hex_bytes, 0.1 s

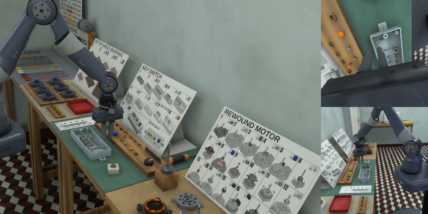R -162 670 1278, 0 100 0, -84 0 -55, 17. Base. Camera 747, 3 38 92, 100 -8 0

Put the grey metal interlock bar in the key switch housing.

8D8745800800800800D8E800800800
